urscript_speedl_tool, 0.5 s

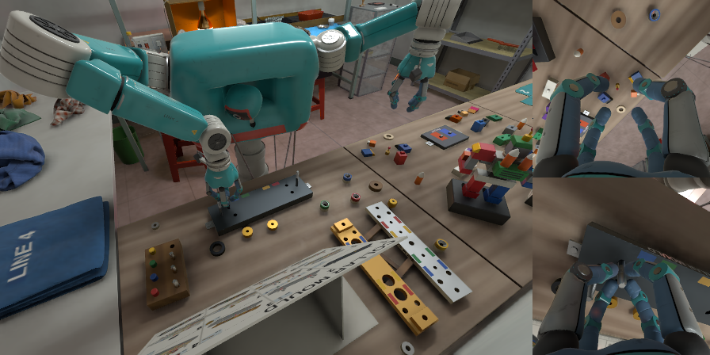R -130 512 467, 0 100 0, 100 0 9, 15, tips 0 -14 122, 15 0 123, 0 14 122, -15 0 123. L 364 319 627, 0 100 1, -96 0 -29, 40, tips 0 26 123, 27 0 123, 0 -27 123, -27 0 123. Base. Camera 576, -2 68 73, 100 3 0

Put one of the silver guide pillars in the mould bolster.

speedl(in_tool([0.000, 0.001, -0.041, 0.00, 0.00, 0.00]), a=5) # right
rq_move(222) # right
set_thumb([0.000, -0.001, 0.002]) # right
set_index([0.000, 0.000, 0.000]) # right
set_middle([0.000, 0.003, 0.003]) # right
set_ring([0.000, 0.000, 0.000]) # right
speedl(in_tool([0.000, 0.000, 0.000, 0.00, 0.00, 0.00]), a=5) # left
rq_move(175) # left
set_thumb([0.000, 0.000, 0.000]) # left
set_index([0.000, 0.000, 0.000]) # left
set_middle([0.000, 0.000, 0.000]) # left
set_ring([0.000, 0.000, 0.000]) # left
set_base([0.000, 0.000, 0.000])
